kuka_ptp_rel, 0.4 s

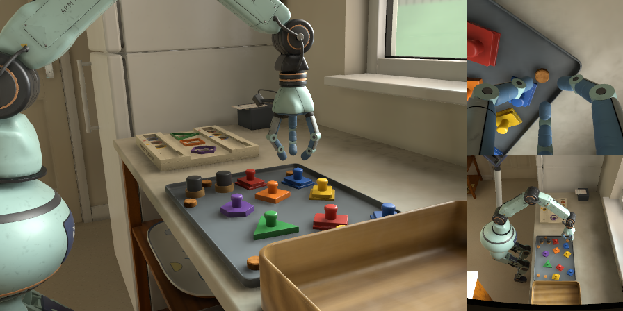R joints 9 33 86 2 51 -12, 531 -85 60, 0 0 -100, 100 5 0, 38, tips 0 -27 147, 23 14 146, -23 13 147. Torso joints 209. Base. Camera 43 -945 321, 36 90 -26, 92 -38 -5

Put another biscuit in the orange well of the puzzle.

PTP_REL {A1 0.18, A2 0.50, A3 1.78, A4 0.04, A5 -2.28, A6 -9.47}
